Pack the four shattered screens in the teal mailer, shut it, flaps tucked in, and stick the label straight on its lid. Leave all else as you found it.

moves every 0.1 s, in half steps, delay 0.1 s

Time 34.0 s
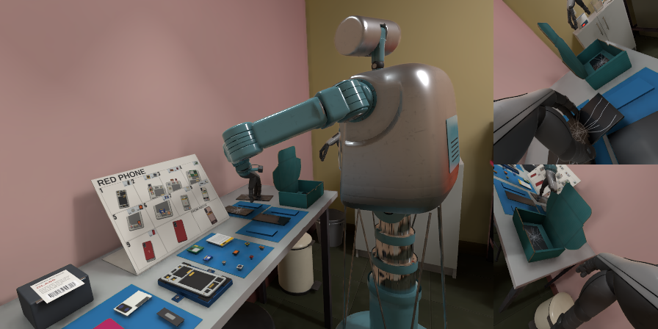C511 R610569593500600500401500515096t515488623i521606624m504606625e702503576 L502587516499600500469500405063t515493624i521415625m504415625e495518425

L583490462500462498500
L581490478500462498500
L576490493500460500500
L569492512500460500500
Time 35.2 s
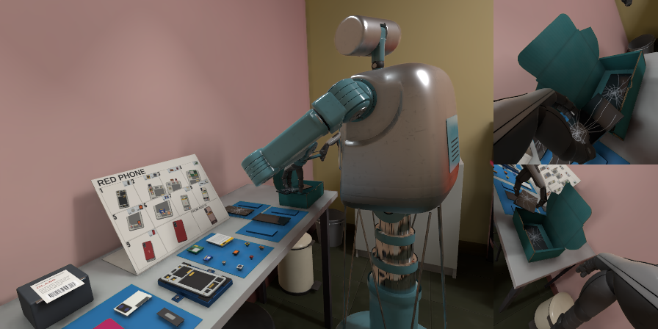C511 R610569593500600500401500515096t515488623i521606624m504606625e702503576 L546583525500600500555500416063t515493624i521415625m504415625e511544454

L546506585501462502500e575524608
L540510592501464502500e579516601
L534510590502466500500e578504588
L525508570502474500500
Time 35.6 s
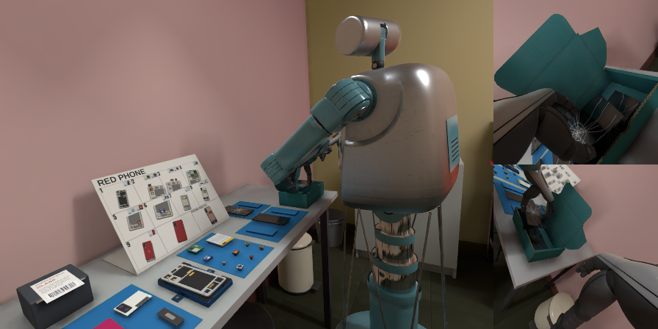C511 R610569593500600500401500515096t515488623i521606624m504606625e702503576 L555584541499600500574501432063t515493624i521415625m504415625e524547471

L515504542502484500500
L508502520502494500500
hold
hold
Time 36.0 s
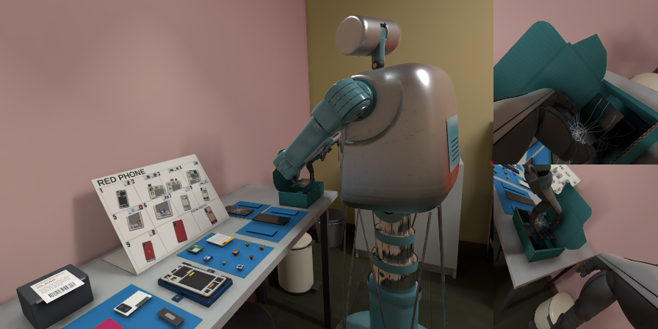C511 R610569593500600500401500515096t515488623i521606624m504606625e702503576 L559585551499600501582501443063t515493624i521415625m504415625e534547480

hold
L500512500
L500528502
L498550501
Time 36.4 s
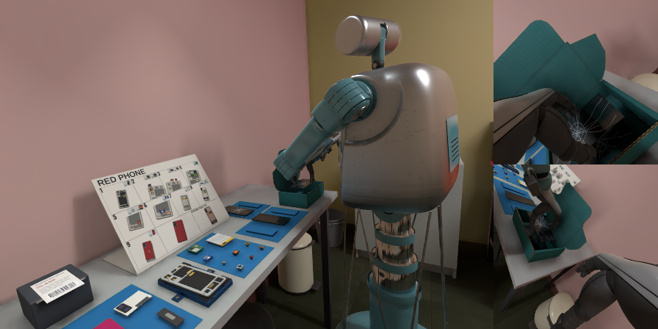C511 R610569593500600500401500515096t515488623i521606624m504606625e702503576 L559587551499600501582502443063t515493624i521415625m504415625e534547480

L495564503
L496558501
L498542500
L500528500e502504499
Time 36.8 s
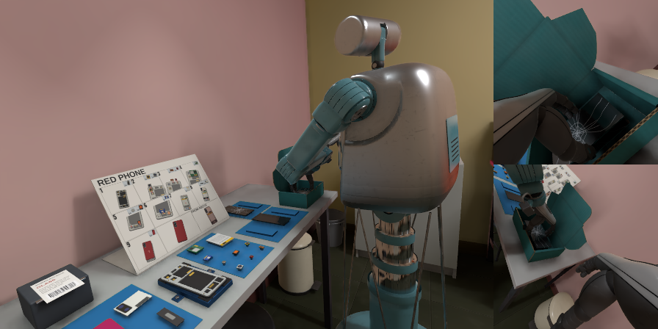C511 R610569593500600500401500515096t515488623i521606624m504606625e702503576 L558599552499600501582502443063t515493624i521415625m504415625e536550478

L500520500
hold
L500502500
hold
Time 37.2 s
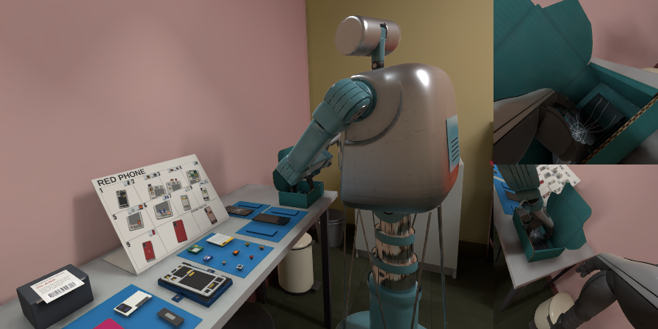C511 R610569593500600500401500515096t515488623i521606624m504606625e702503576 L558602552499600501582502443063t515493624i521415625m504415625e536551477

hold
Lt500490500i499506500m500504500
Lt501500500i500501500m500501500
Lt500501500i500499500m500499500
Lt500501500i500498500m500498500
Lt500501500i500497500m500497500
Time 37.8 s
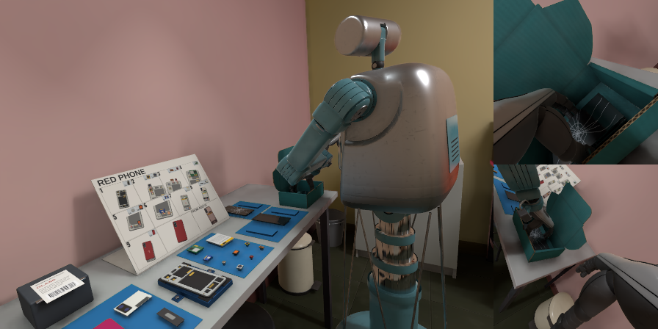C511 R610569593500600500401500515096t515488623i521606624m504606625e702503576 L558602552499600501582502443065t516495624i521415625m504414625e536551477

Lt500502500i500497500m500497500
L502502500t500504500i500496500m500496500
Lt500504500
Lt500504500
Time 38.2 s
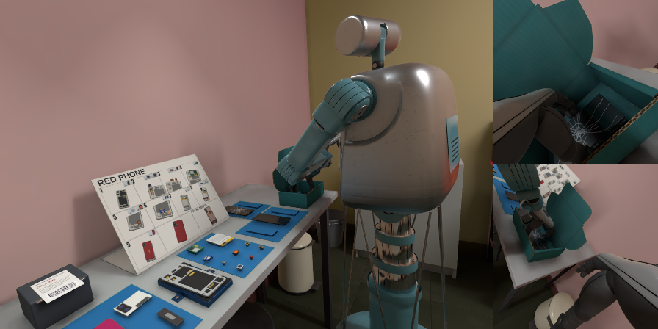C511 R610569593500600500401500515096t515488623i521606624m504606625e702503576 L558602552499600501582502443071t515496624i521411625m504411625e537551477

L500500500t500501500
Lt500499500
L500500498
L500492498
L502478499
